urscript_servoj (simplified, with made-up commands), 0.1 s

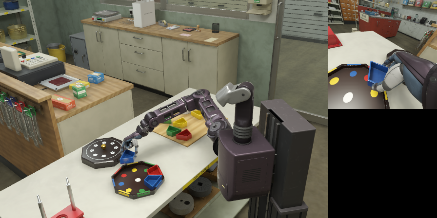R joints 56 97 -69 108 85 -29 47, 452 -400 102, 21 44 -87, 92 -38 3, 37, tips 12 6 105, 12 73 105, 5 38 52, -9 36 47, -18 35 43. Torso joints 589. Base. Camera 450 930 1013, -12 -88 -46, -99 16 -5
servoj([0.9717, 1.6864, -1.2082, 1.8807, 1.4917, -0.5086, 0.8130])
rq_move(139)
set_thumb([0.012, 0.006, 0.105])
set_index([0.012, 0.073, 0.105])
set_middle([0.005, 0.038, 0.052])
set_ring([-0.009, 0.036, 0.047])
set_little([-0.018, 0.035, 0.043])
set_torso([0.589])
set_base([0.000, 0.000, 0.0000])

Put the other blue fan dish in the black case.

servoj([0.9926, 1.5907, -1.1723, 1.8257, 1.6707, -0.5780, 0.5391])
rq_move(188)
set_thumb([0.013, 0.024, 0.104])
set_index([0.014, 0.055, 0.104])
set_middle([0.005, 0.038, 0.053])
